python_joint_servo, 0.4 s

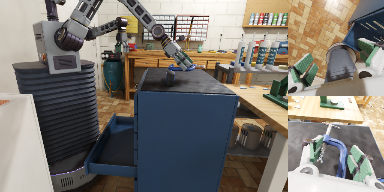R joints 153 7 134 111 5 0 18, 485 -727 967, 38 -62 -69, -87 -49 -5, 76. L joints 96 16 -79 92 -84 103 -103, 505 -53 985, 0 0 -100, 0 -100 0, 112. Torso joints 209. Camera -256 -1249 1091, 61 72 -33, 77 -64 2
right.servo_j([2.668, 0.128, 2.346, 1.932, 0.093, -0.003, 0.322])
right.gripper.move(0.076)
left.servo_j([1.679, 0.274, -1.374, 1.603, -1.458, 1.792, -1.789])
left.gripper.move(0.112)
torso.move(0.209)

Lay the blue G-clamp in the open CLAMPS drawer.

right.servo_j([2.932, 0.241, 2.374, 2.121, -0.112, -0.133, 0.135])
right.gripper.move(0.066)
left.servo_j([1.679, 0.275, -1.374, 1.602, -1.459, 1.791, -1.792])
